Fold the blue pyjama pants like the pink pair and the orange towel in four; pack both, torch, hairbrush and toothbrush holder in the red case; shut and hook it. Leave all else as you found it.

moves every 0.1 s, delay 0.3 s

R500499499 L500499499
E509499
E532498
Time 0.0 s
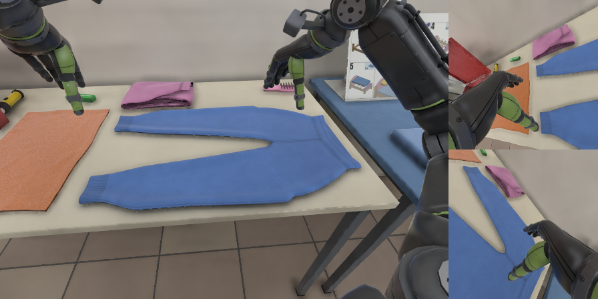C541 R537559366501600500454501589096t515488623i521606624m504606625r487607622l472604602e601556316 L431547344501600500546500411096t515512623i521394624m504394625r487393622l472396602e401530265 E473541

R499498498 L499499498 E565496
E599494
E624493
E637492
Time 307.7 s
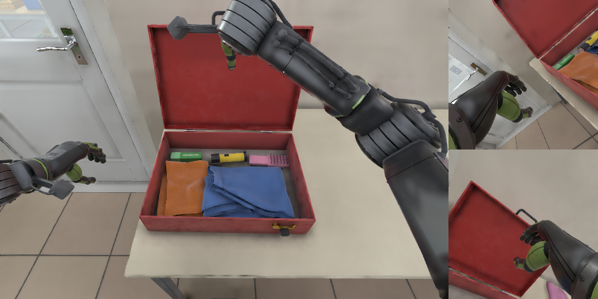C548 R505555378500588547500453588042t515518624i521575626m504576625r488576622l473578609e572560311 L415612334506595530484530406040t515481624i521426625m504425625r487425622l473423609e368552238 E500548

L498499497
hold
hold
hold
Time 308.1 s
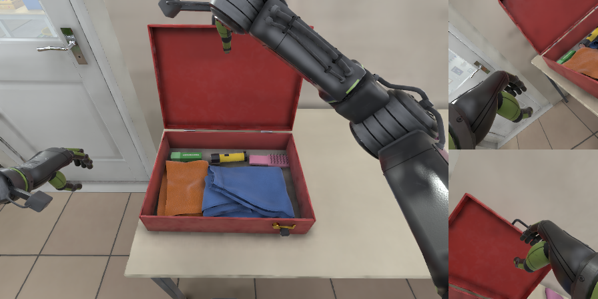C548 R503548381500587550500450587042t515518624i521575626m504576625r488576622l473578609e568555312 L410612330506595531484531407040t515481624i521426625m504425625r487425622l473423609e369546231 E500548

R501499499
hold
L502499499
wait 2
R500497503501500500500
R499495507
R498494512501500500500
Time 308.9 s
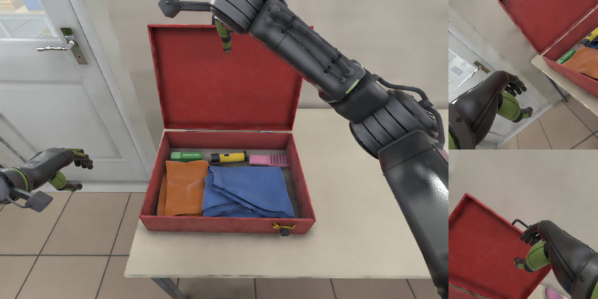C548 R503548381500587550500450587042t515518624i521575626m504576625r488576622l473578609e568555312 L410612330506595531484531406040t515481624i521426625m504425625r487425622l473423609e368546231 E500548

R497492515502500501500
R496491517503500501500
R497491517
R497492516502500500500
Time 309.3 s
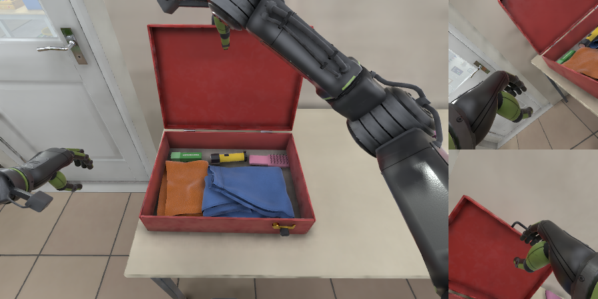C548 R502547384500586551500449586042t515518624i521575626m504576625r488576622l473578609e566554312 L410612330506595531484531406040t515481624i521426625m504425625r487425622l473423609e368546231 E500548

R497492513502500500500
R499494509502500500500
R500495506
hold
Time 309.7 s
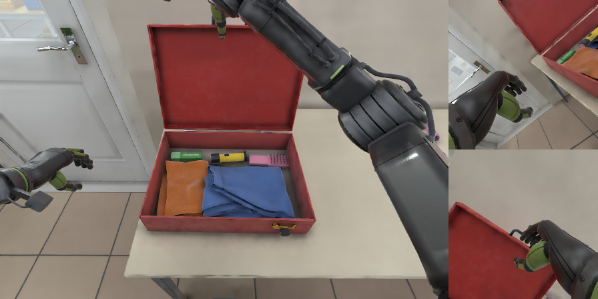C548 R500544393500585553500447585042t515518624i521575626m504576625r488576622l473578609e561551313 L410612330506595531484531406040t515481624i521426625m504425625r487425622l473423609e369546231 E500548

hold
hold
hold
hold
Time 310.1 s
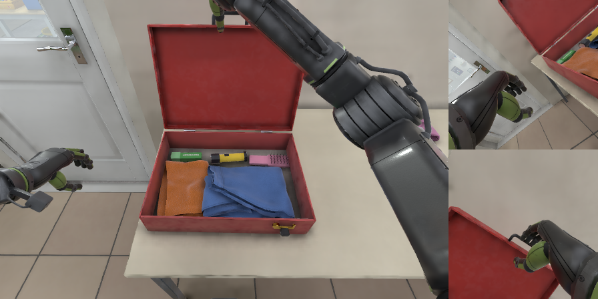C548 R500542396500584554500446584042t515518624i521575626m504576625r488576622l473578609e559549313 L410612330506595531484531406040t515481624i521426625m504425625r487425622l473423609e369546231 E500548

R502499499
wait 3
R502498502
R502498505
R503497510
R503497513501501500500
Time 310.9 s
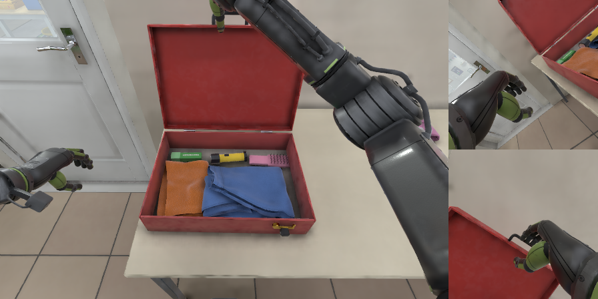C548 R500542396500584554500446584042t515518624i521575626m504576625r488576622l473578609e559550313 L410612330506595531484531406040t515481624i521426625m504425625r487425622l473423609e368546231 E500548

R503497514
R502498514
R502498514500501500500
R502499514
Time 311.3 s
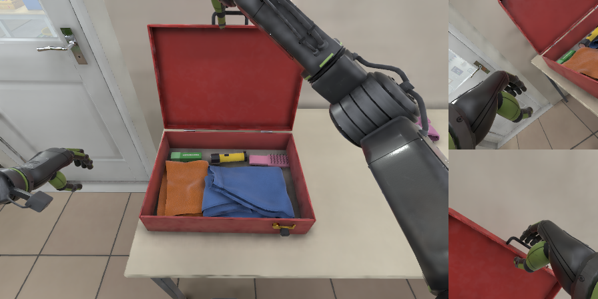C548 R500542401501584555501445584042t515518624i521575626m504576625r488576622l473578609e557548313 L410612330506595531484531406040t515481624i521426625m504425625r487425622l473423609e368546231 E500548

R502500514e488491499
R501501513e491489498
R502502512e491490498
R501501510e489492498
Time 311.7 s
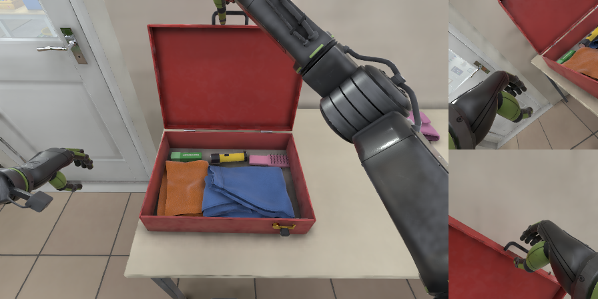C548 R501542408501584554502446584042t515518624i521575626m504576625r488576622l473578609e552546312 L410612330506595531484531406040t515481624i521426625m504425625r487425622l473423609e369546231 E500548

R501502507e491494498
R502500504e494494499
R502500502
hold
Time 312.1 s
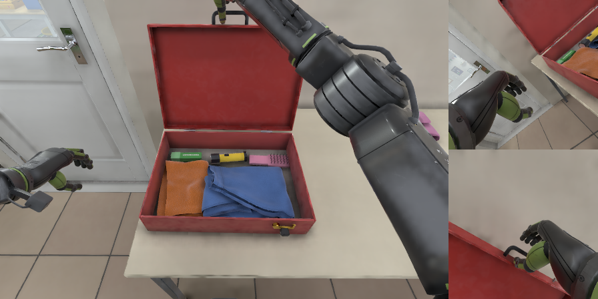C548 R501543413501584554502446584042t515518624i521575626m504576625r488576622l473578609e549541312 L410612330506595531484531406040t515481624i521426625m504425625r487425622l473423609e369546231 E500548

R501499498
hold
Rt500504500i500495500m500495500r500495500l499494500
hold
R502500499t500504500i500494500m500495500r500495500l500494500
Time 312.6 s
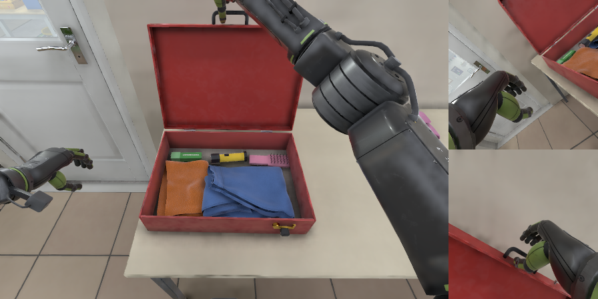C548 R501543415501584555502445584042t515518624i521575626m504576625r488576622l473578609e548540311 L410612330506595531484531406040t515481624i521426625m504425625r487425622l473423609e369546231 E500548

R503501499t500504500i500494500m500495500r500495500l500494500e501496500
R503501499t500504500i500494500m500495500r500495500l500495500e501495500
R503499499t500504500i500494500m500495500r500495500l500495500e501496499
R502500499t500504500i500494500m500495500r500495500l500495500e498496500
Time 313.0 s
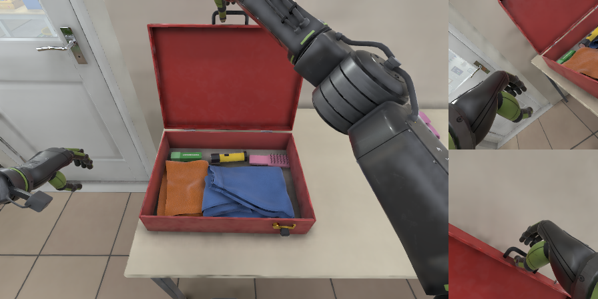C548 R501543415501584555502445584034t515522624i521570626m504571625r488571622l472573609e548540311 L410612330506595531484531406040t515481624i521426625m504425625r487425622l473423609e369546231 E500548

R502500499t500504500i500494500m500495500r500495500l500495500e498497500
R502502498t500504500i500494500m500495500r500495500l500495500e500499500
R502502498t500505500i500494500m500495500r500495500l500495500e501498500
R502501498t500505500i500494500m500495500r500495500l500495500e500498500
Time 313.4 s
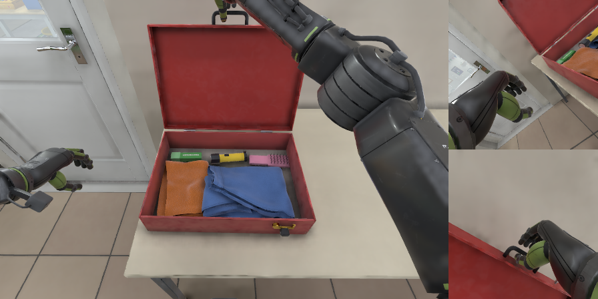C548 R501544415501584555502445584021t515527624i521562626m504564625r488564622l472565609e549538311 L410612330506595531484531406040t515481624i521426625m504425625r487425622l473423609e369546231 E500548

R501500498t500505500i500493500m500495500r500495500l500495500e500497499
R501502498t500505500m500495500r500495500l500495500e500498499
R501501498t500505500m500495500r500495500l500495500
R501501497t500505500m500495500r500495500
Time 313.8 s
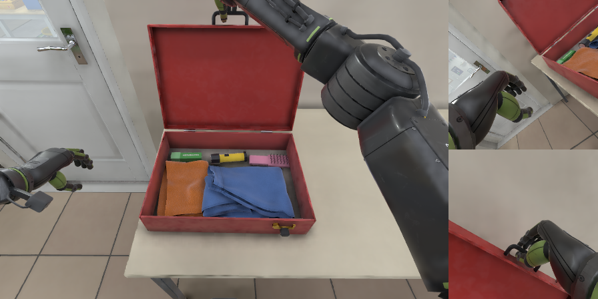C548 R502546415501584555502445584010t515532624i521555626m504558625r488559622l472559609e550538311 L410612330506595531484531406040t515481624i521426625m504425625r487425622l473423609e369546231 E500548

R501501497t500502500i500499500m500499500r500496500l500497500
R502502498t501507497i500494498m500499499r500494500
Rt502516494i499488496m500498498
Rt503524489i498484493m500495497
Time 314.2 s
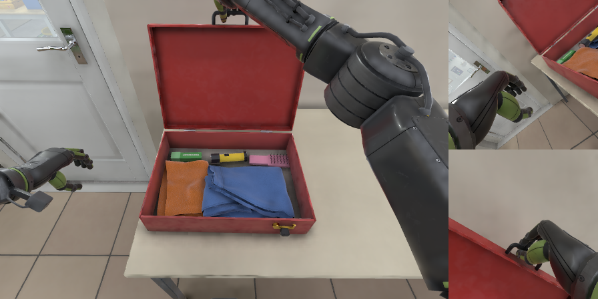C548 R502547415501584555502445584000t515537625i521551626m504552625r488552622l472554609e551537311 L410612330506595531484531406040t515481624i521426625m504425625r487425622l473423609e369546231 E500548

Rt502522490l501497499
Rt502522491
Rm501498499
Ri496485493m501498499
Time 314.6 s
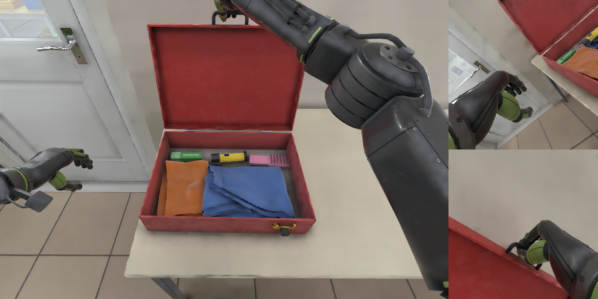C548 R502547415501584555501445584000t515540623i522549625m504549623r488547622l472554610e551538311 L410612330506595531484531406040t515481624i521426625m504425625r487425622l473423609e369546231 E500548

Rl501497499
Rm500498499
R501500498
R501499494t502518493i497487494m500499500l502497499
R501497489501501501500t502516493
R501496483502501501500t502515494i497488495
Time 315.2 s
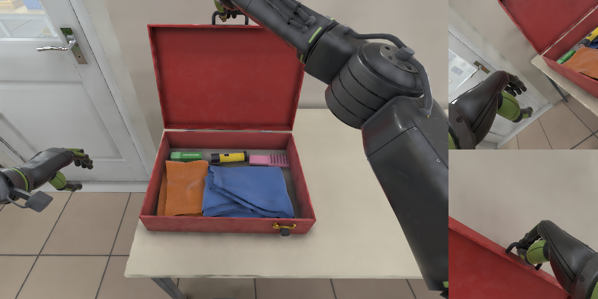C548 R502547415501584555501445584000t515540623i522549625m505547623r488547622l472554610e551538311 L410612330506595531484531406040t515481624i521426625m504425625r487425622l473423609e369546231 E500548

R501495478t502515495i497489495
R501495476502500500500t502514495m499500500
R501496477502501501500l501497499
R501497477502501501500i500490496
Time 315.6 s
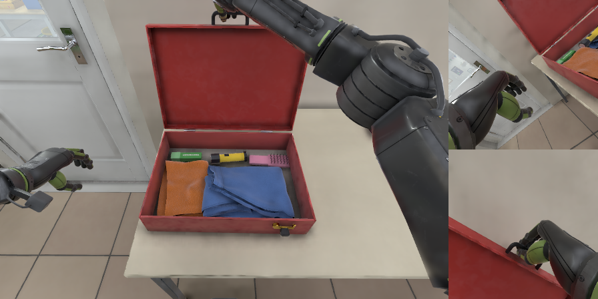C548 R502546411501583556502444583000t515540623i522549625m505548623r488547622l473554610e556538312 L410612330506595531484531406040t515481624i521426625m504425625r487425622l473423609e369546231 E500548

R501497477502500500500t503514495e513498499
R501498477502500500500e513496498
R501498477t502513496e511498498
R501499477501500501500
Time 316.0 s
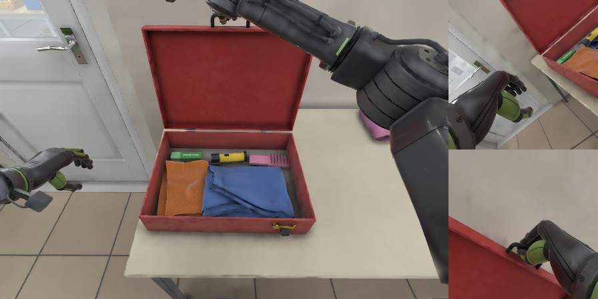C548 R501544400501581559503441581000t515540624i521549625m504548623r488547622l473554610e563539312 L410612330506595531484531406040t515481624i521426625m504425625r487425622l473423609e369546231 E500548

R500500477502500500500
R501500477502500500500
R501501477502500500500
R501501477502501501500
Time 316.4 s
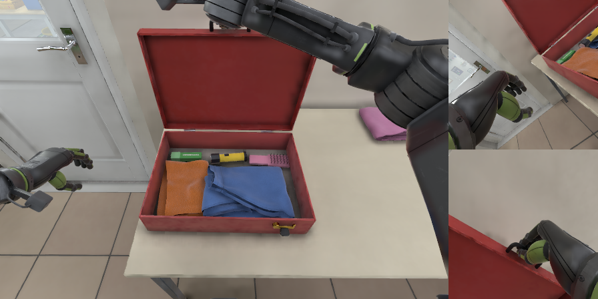C548 R501543391501579561502439579000t515539624i521549625m504548623r488547622l473554609e569538311 L410612330506595531484531406040t515481624i521426625m504425625r487425622l473423609e369546231 E500548

R500502477502501500500t503513495
R500502479l500497499
R501502482501500500500
R501501487501500501500e503498499
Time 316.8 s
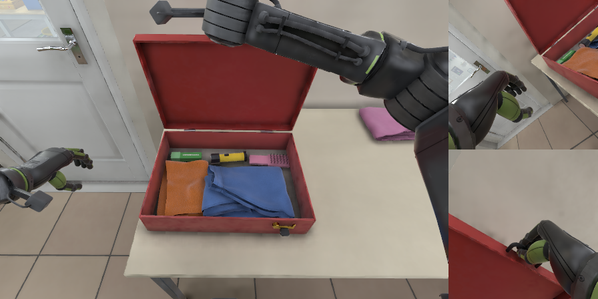C548 R501543381501577564503436577000t515539624i521549625m504548623r488547622l473554609e573539310 L410612330506595531484531406040t515481624i521426625m504425625r487425622l473423609e368546231 E500548

R501501491501500501500
R501500495
hold
R501499499l501497499
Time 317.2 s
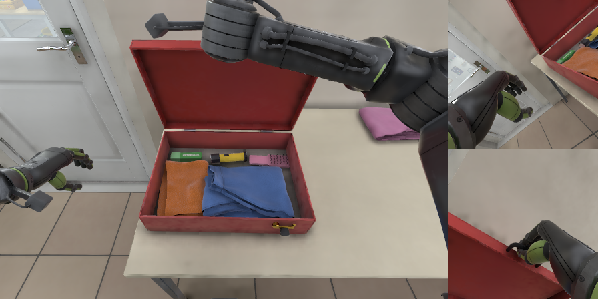C548 R501544375501576566502434575000t515539624i521548625m504548623r488547622l472553609e575539310 L410612330506595531484531406040t515481624i521426625m504425625r487425622l473423609e368546231 E500548

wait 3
R501499500 B499500500
R502499501 B498501500
R502499502 B496501500
R502499504 B495502500
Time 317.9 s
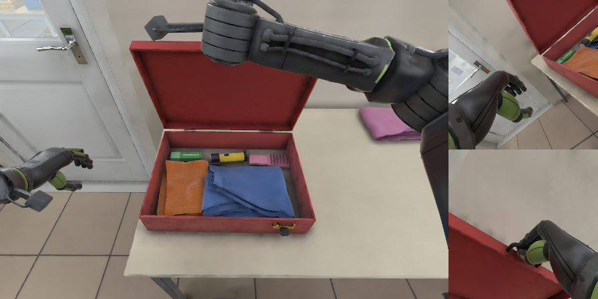C548 R501545374501575566502434575000t515539624i521548625m504548623r488547622l472553609e575539310 L410612330506595531484531406040t515481624i521426625m504425625r487425622l473423609e368546231 E500548

R503499505 B494502500
R503499506 B493502500
R504499507 B492502500
R504499508 B491503500
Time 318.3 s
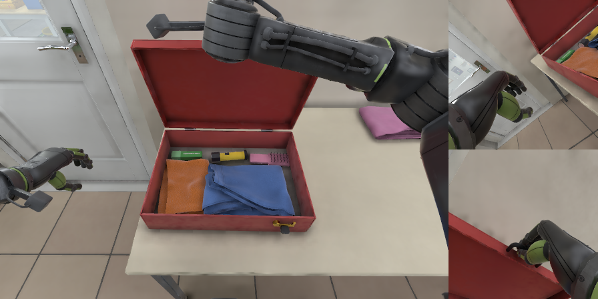C548 R501544376501575566502434575000t515539624i521548625m504548623r488547622l472553609e575539310 L410612330506595531484531406040t515481624i521426625m504425625r487425622l473423609e368546231 E500548

R505499509 B490504500
R505499509 B489504500
R505499510t503513496 B488504500
R505499511i499491496 B487504500
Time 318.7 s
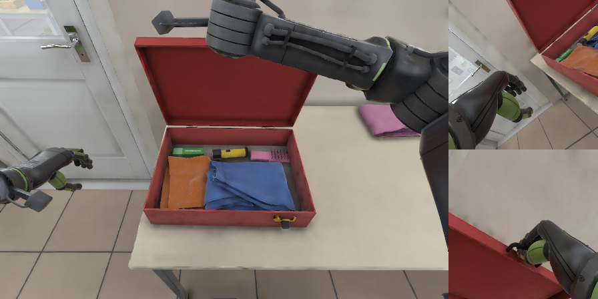C548 R502544380501575566502434575000t515539624i521548625m504548623r488547622l472553609e575539310 L410612330505595531484531406040t515481624i521426625m504425625r487425622l473423609e368546231 E500548

R505499512 B487504500
R505499513 B486504500
R506499514e499498500 B486504500
R506499514 B485505500
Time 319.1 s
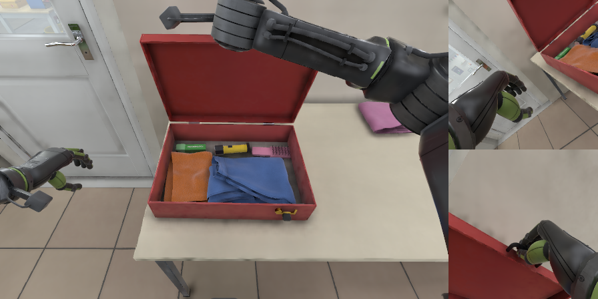C548 R504545385501576566502434576000t515539624i521548625m504548623r488547622l472553609e576540311 L410612330506595531484531406040t515481624i521426625m504425625r487425622l473423609e369546231 E500548

R506499514 B485505500
R506499514 B484505500
R506499514 B484505500
R506499515 B484505500
